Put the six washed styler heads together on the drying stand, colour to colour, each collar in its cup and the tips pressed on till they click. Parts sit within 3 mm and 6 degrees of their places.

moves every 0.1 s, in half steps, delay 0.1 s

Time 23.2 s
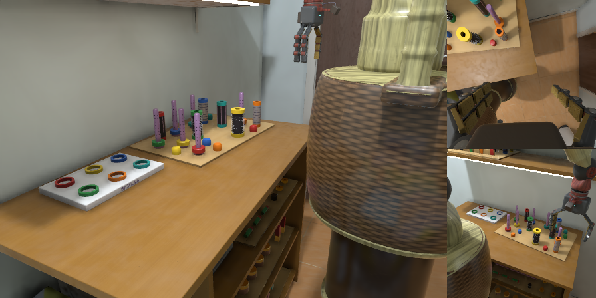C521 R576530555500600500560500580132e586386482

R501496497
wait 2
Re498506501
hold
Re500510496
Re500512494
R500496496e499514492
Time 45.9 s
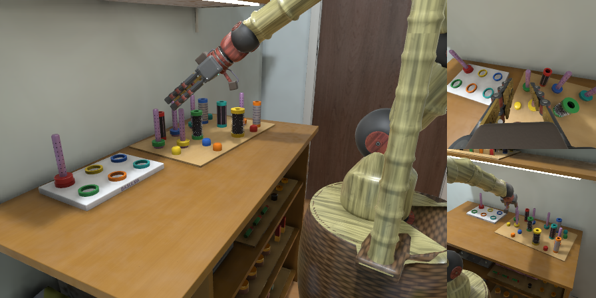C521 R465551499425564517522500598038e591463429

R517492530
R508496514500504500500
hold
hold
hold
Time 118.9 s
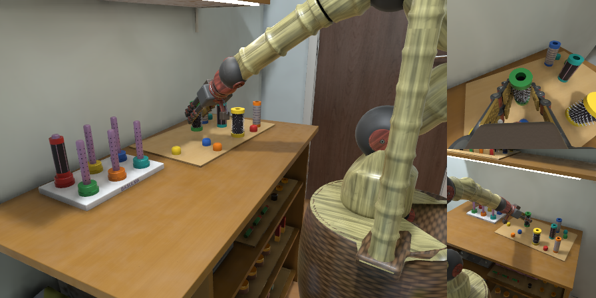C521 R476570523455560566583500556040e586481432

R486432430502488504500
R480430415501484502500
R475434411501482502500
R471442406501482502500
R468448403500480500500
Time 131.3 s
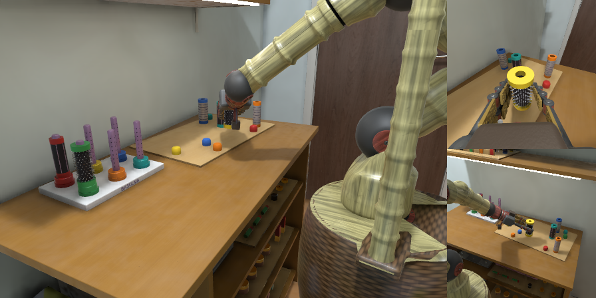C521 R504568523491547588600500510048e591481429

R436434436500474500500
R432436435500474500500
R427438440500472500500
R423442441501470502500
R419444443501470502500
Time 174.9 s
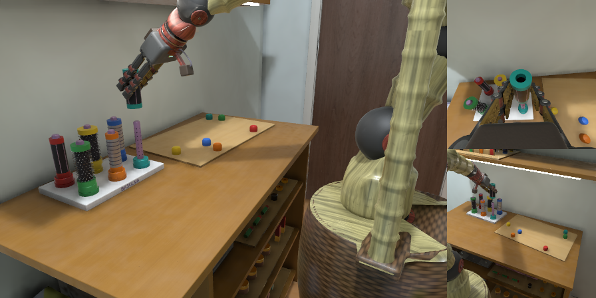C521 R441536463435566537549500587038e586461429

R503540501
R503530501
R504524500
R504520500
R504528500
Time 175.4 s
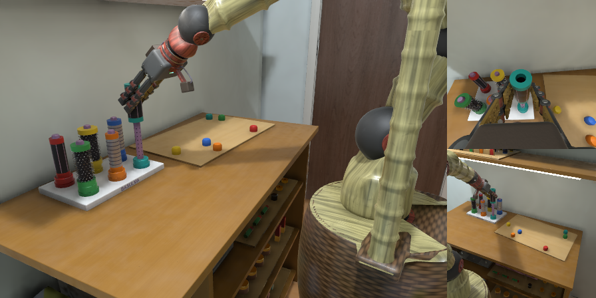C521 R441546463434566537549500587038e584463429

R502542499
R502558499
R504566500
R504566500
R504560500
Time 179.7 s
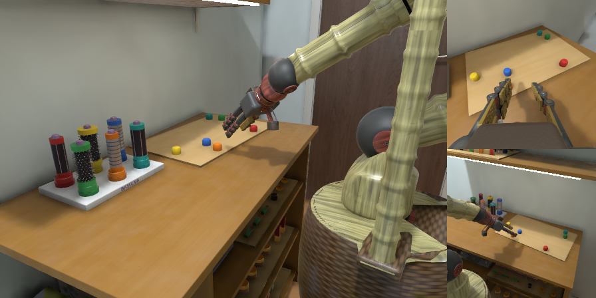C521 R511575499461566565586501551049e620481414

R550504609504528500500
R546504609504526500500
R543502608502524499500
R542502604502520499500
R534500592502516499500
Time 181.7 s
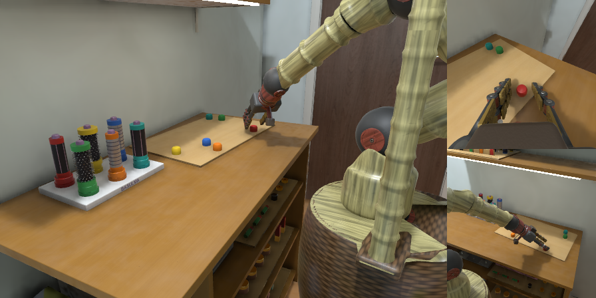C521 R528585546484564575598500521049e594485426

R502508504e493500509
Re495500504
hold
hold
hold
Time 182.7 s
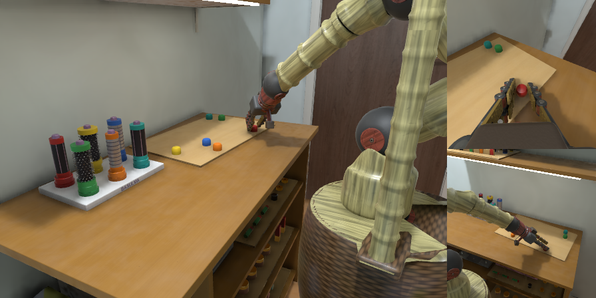C521 R528586547484564575598500521028e593485427

hold
hold
R501490487500498500500
R495480472500496500500
R480464448500492500500
R466454430500486500500
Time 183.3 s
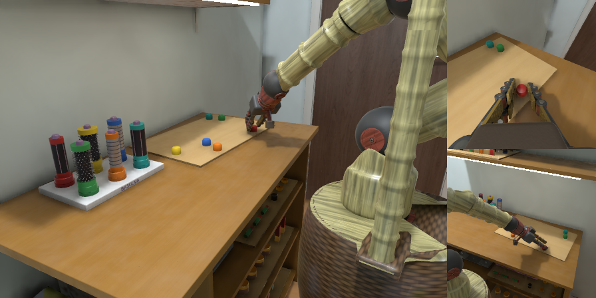C521 R527585544483564575597500522028e595484425

R452448418500482500500
R442450414498478501500
R436452414497478499500
R432454416497476499500
R428456417497474499500
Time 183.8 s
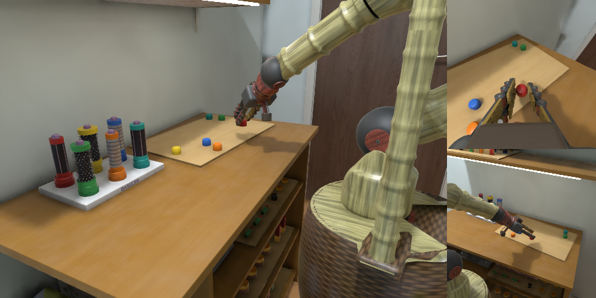C521 R515573523472564572593500537028e605478418

R425456419496474500500
R421460420495474498500
R420462423495474498500
R418464424495474498500
R418462424496474500500
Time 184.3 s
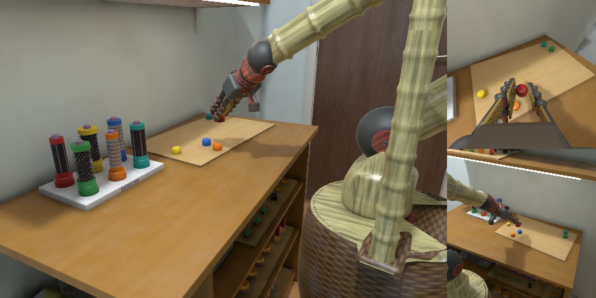C521 R495563503459567562583499555028e608471421

R417464422497474499500
R417466422497474499500
R417466422497474499500
R417466422497474499500
R419466421498474501500
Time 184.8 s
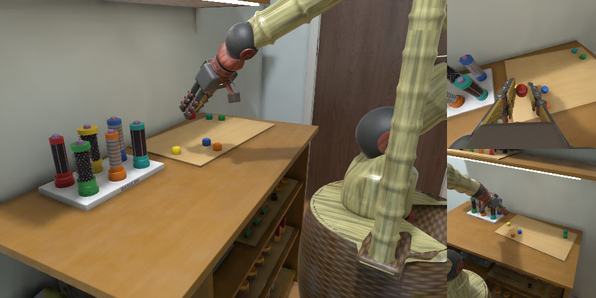C521 R474555483448569551569499572028e603466425

R418468419498476501500
R416470420498476501500
R414472424499478503500
R412478426499478503500
R409480428500480504500
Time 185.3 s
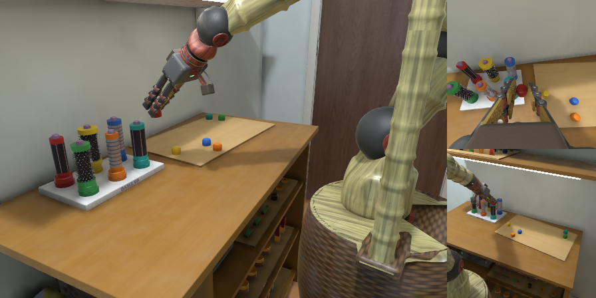C521 R453548463440569539554499584028e592463428

R406486431502480504500
R403492435502482504500
R401498440500484504500
R399500445500486506500
R398504449500486506500
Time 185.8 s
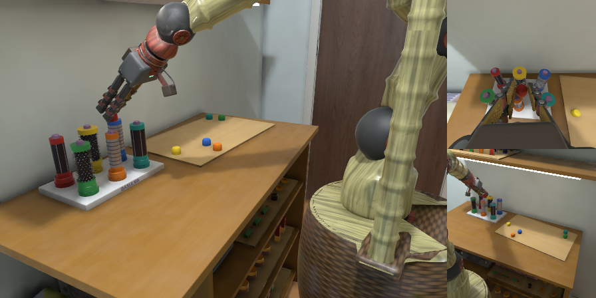C521 R429546446433568530541499591028e573463427

R401508455502488506500
R414508465502492506500
R429506476500494506500
R451500488
R471498497
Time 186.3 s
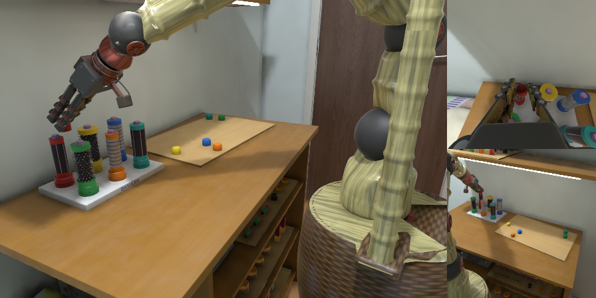C521 R405549436429566526533499594028e553469425

R487498501501498502500
hold
hold
hold
hold
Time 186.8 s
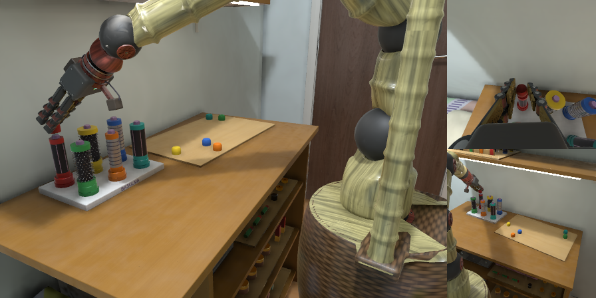C521 R401549435428565525532499595028e550470425

hold
R503496501
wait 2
R505498502
R505500502
R505502502
R503504501
R503506501
R503510501
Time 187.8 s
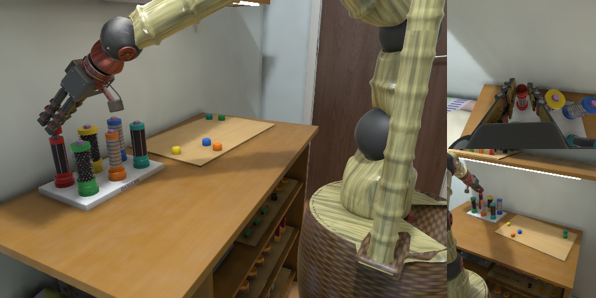C521 R401550435428565525532500595028e550471425

R503516501
R503522501
R504524500
R504532500
R503534501
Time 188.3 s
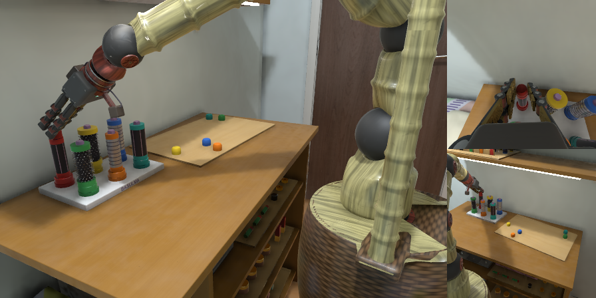C521 R401553435427563525532500595028e549472425

R503536503
hold
hold
R505520502
R505506502
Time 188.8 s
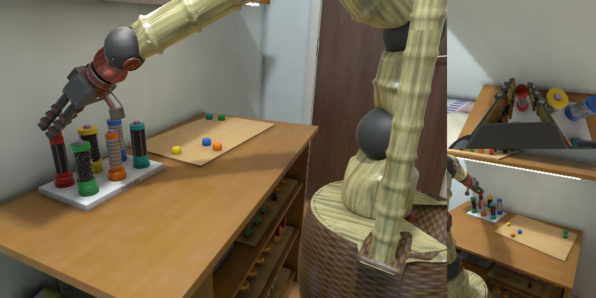C521 R401553435426562525532500595028e549473425

R503498503
R505494502498500496516
Re488490498
hold
hold
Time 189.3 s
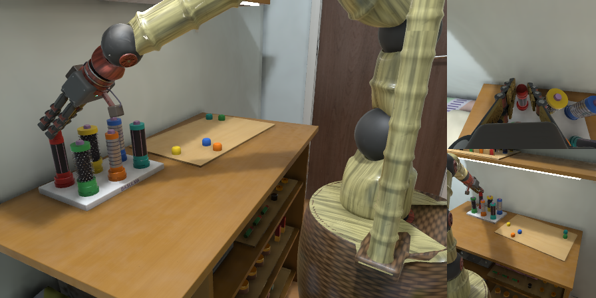C521 R401553436427564524532500595029e549471425

hold
hold
hold
hold
R516492497
R533488495500500500505
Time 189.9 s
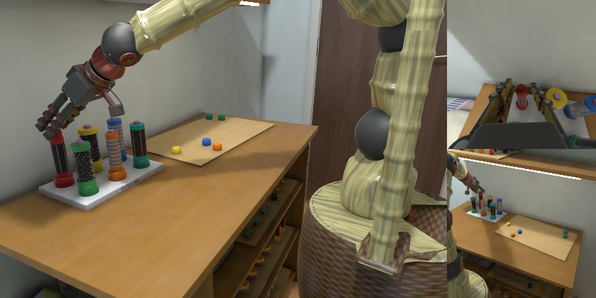C521 R401553435428565524532500595044e549471425

R562480498
R587476505499502498500
R605478517498506496500
R607482527498508496500
R607490537498510494500
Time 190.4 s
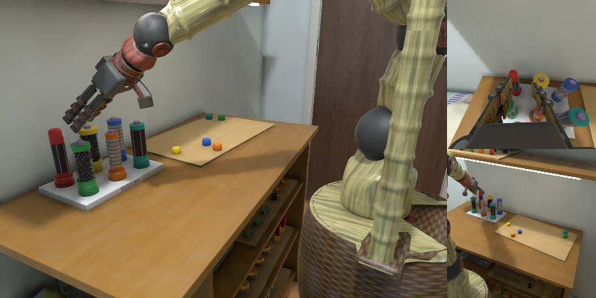C521 R420548437429565526534500594049e565466426

R606494545498512494500
R602502552500514494500e572486507
R597512559500516496500e564492503
R589522567498518496500e553498502
R582534572498520496500
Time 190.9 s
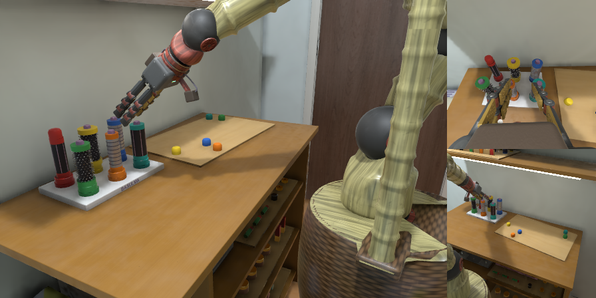C521 R445549449434567532544500590049e586463428

R576542577499522498500
R568548578501522497500
R556554581501520497500
R544560584499518498500
R529564585500516500500
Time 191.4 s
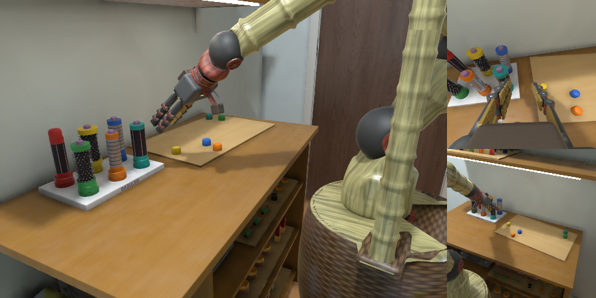C521 R462562469441569542558500581049e595466428

R518560584500516500500
R511552573501514497500
R507540558500510500500
R506526539500506500500
R504514524500504500500
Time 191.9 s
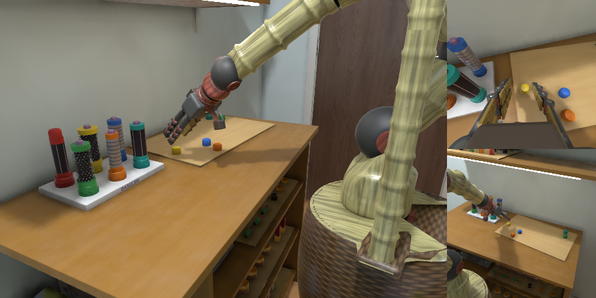C521 R465576487446570548567500574049e588472429

R503504512
R502500504
hold
hold
R498504501
R497512503
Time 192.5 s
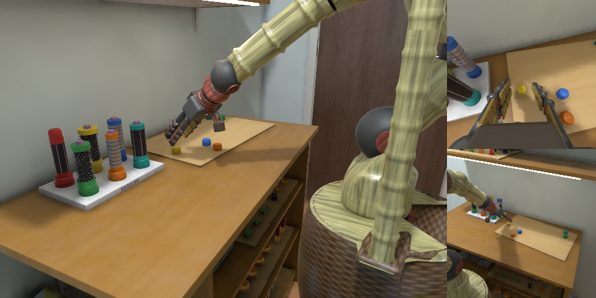C521 R465577489447570549568500574050e586473430

R495522504
R494526507
R494528507
R496524506501500502467
R498514505
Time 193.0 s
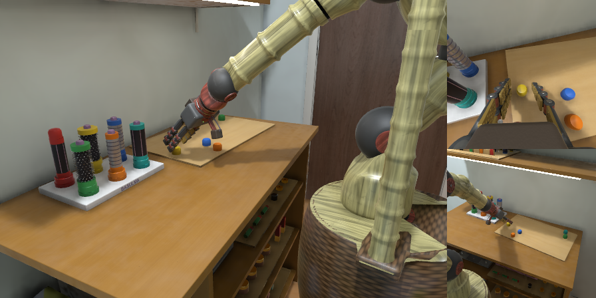C521 R463584491447570549568500573049e582477431

R501506502
R503502501500500500500
hold
hold
hold
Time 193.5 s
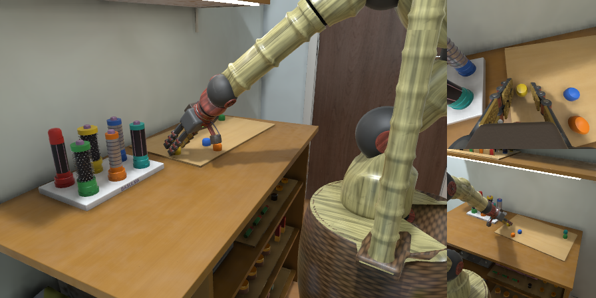C521 R463586491447569549568500573038e582480431

hold
hold
hold
R502484499
R501468497
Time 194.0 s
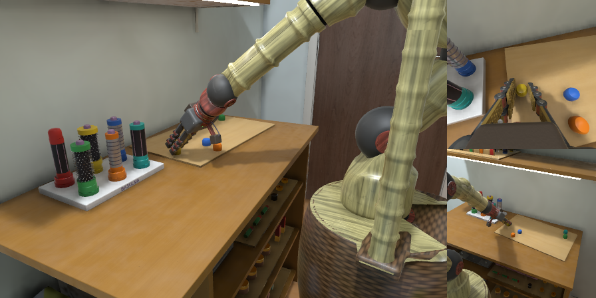C521 R463586491447569549568500573028e582480431

R498438490501498502500
R493418483503498501500
R483400475503496503500
R473400466504492505500
R464404456504490505500
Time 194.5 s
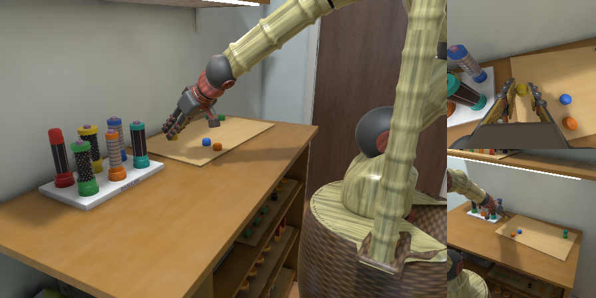C521 R461571488445568549567500575028e586472430

R458410451502490506500
R450420443501488502500
R443432437497486499500
R434448430497484497500
R427464429497482499500
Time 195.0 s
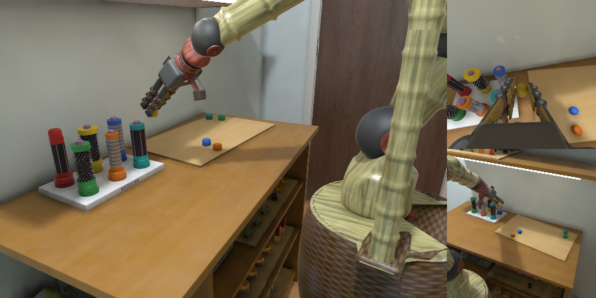C521 R449550474440566545559500581028e586465429

R419482432499480498500
R413492439499482498500
R409502449497484499500
R408506463497488499500
R421508477498490501500
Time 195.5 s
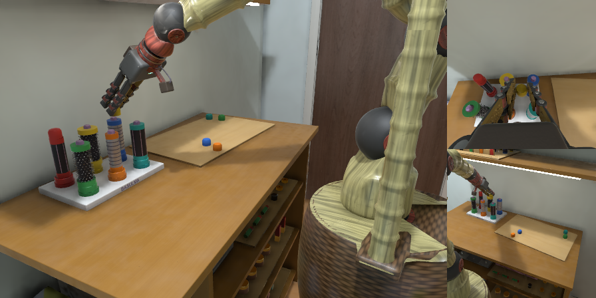C521 R427546458436569535547499588028e570463429

R436508488498494501500
R460504497
R476500504
hold
R499496503
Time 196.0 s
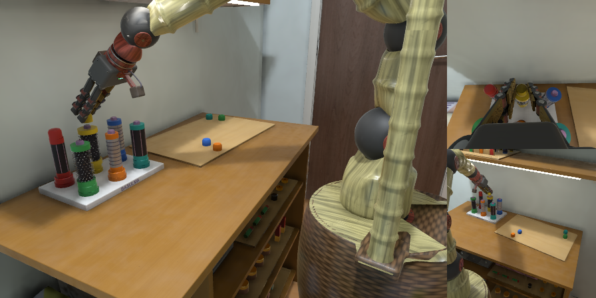C521 R412548454435570531543500590028e556466429

hold
hold
R504500500
R505504502
R505508502
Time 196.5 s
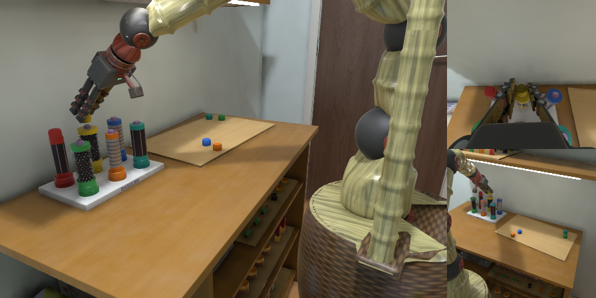C521 R411549454435569531543500590028e556466429

R505510502
R504512500
R504514500
R502516499
R502518499
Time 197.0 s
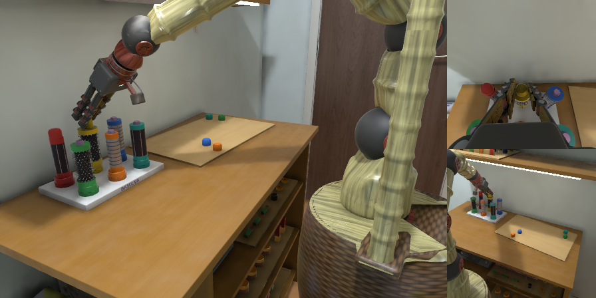C521 R412553455435569531543500590028e555467430

R504524500499500498500
R504532500
R503534501
R503536501
hold
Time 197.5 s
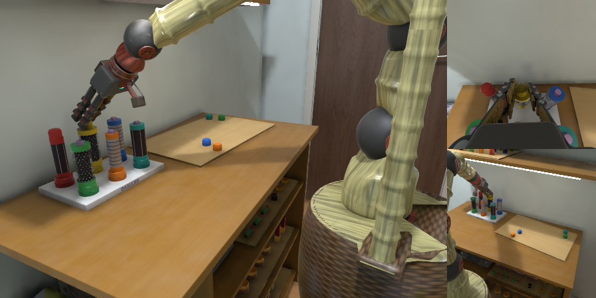C521 R412553455433568531542500591028e554469429

hold
R505520502
R505508502
R505500502
R505496502498500496516
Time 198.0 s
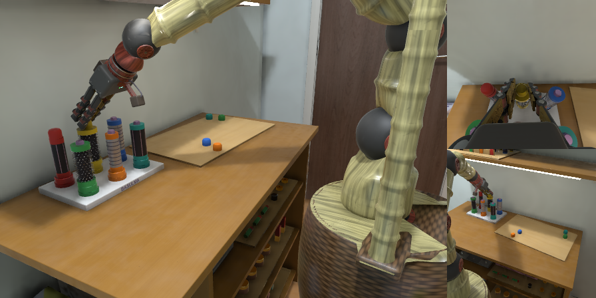C521 R411553455434569531542500591028e554468429

hold
hold
hold
hold
hold
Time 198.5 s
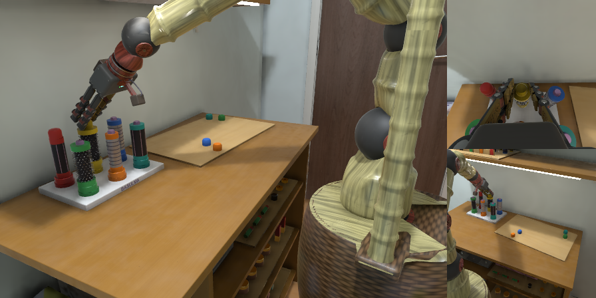C521 R412553455435569531542500591039e555468430

hold
hold
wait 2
R517490495
R535484490500500500505
R565474490
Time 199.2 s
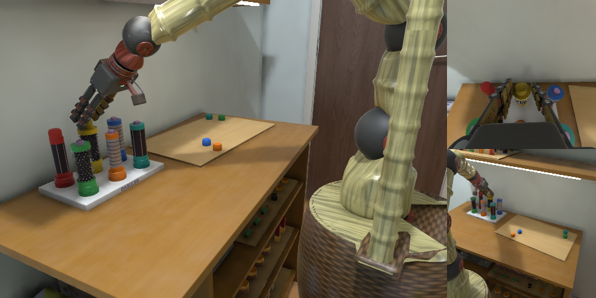C521 R413553454435570531542500591044e556467429

R591472494499502498500
R608476513499506498500
R611486531498510496500
R608496550498516496500
R604502562498518496500
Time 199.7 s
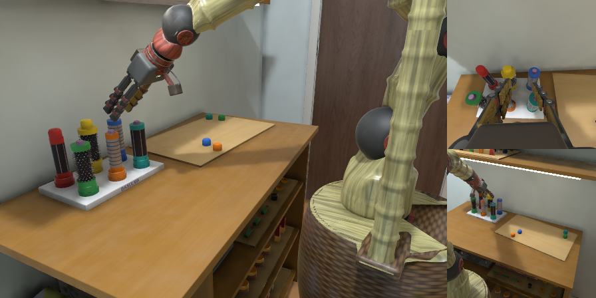C521 R437548457437570533546500589049e576462429

R598506574499520498500e562494498
R594510578500522500500e555498496
R591514581503524501500e547502493
R591520581503524501500
R589522582503524501500
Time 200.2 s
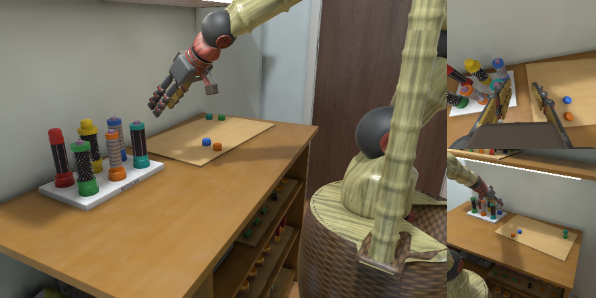C521 R461551475443570544561500579049e593462428

R587530583503524501500
R582540582503524501500
R577550580502522499500
R567560576499522498500
R558570571499520498500
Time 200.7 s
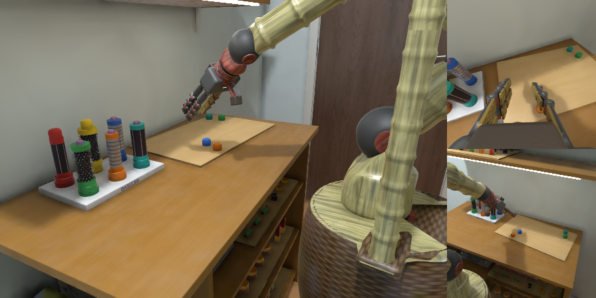C521 R481561496452569554575500566049e601466425

R540570559499516498500
R526562546500512500500
R512542528
R506526515
R502510506
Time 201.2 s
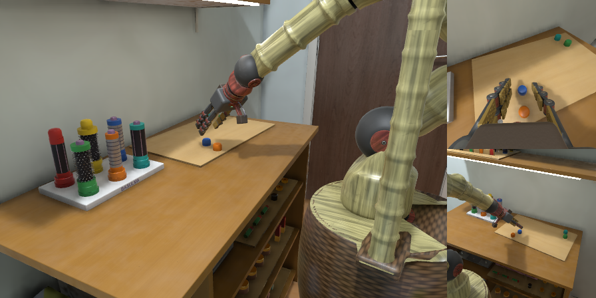C521 R487576507458569558581500559049e596473426

hold
R503498501
hold
R503498501
R499504503
R498512505
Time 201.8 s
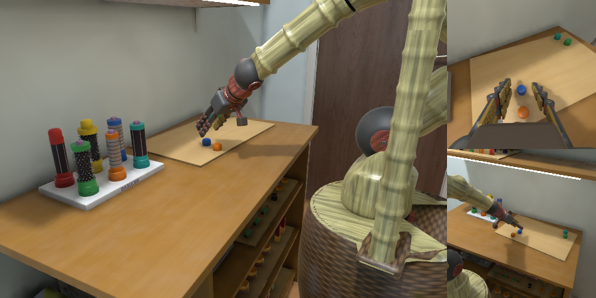C521 R488577508458569558581500558049e595474427

R497524508
R495530509
R495530509500500500500
R497524508500500500467
R500514504
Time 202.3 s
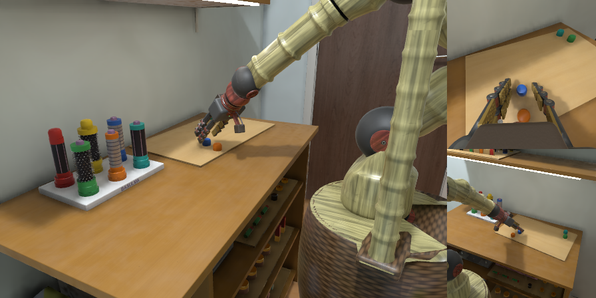C521 R486584510458569558581500558049e591478429

R501506502
R503500501
hold
R503498501
hold
